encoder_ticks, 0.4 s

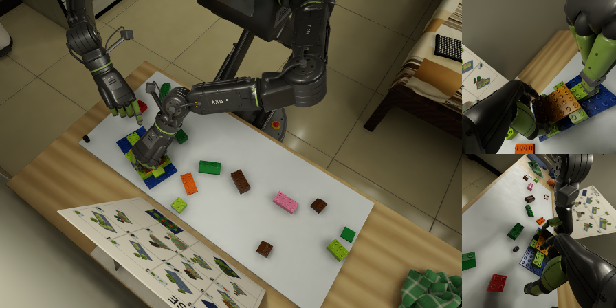R joints 83 33 -82 87 98 -59 -25, 521 -50 99, 1 0 -100, 27 96 0, 56, tips 15 -2 124, 15 95 125, 6 44 74, -10 40 66, -22 39 59. L joints 95 29 -109 88 62 -49 59, 595 87 58, 2 0 -100, -96 26 -2, 37, tips 15 -11 124, 16 -83 125, 6 -45 63, -10 -43 56, -22 -42 51. Torso joints 314. Base. Camera 808 480 877, -39 -25 -89, -58 81 3
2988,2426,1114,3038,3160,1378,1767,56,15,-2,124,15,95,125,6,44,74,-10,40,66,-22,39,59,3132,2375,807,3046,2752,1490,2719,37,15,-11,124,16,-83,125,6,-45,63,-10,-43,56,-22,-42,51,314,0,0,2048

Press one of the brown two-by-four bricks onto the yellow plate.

2989,2428,1114,3042,3160,1378,1770,56,15,-3,125,15,95,125,6,44,75,-10,40,65,-21,39,58,3136,2373,811,3044,2769,1479,2706,40,15,-8,124,15,-87,125,6,-45,63,-10,-44,56,-22,-42,52,313,0,0,2048
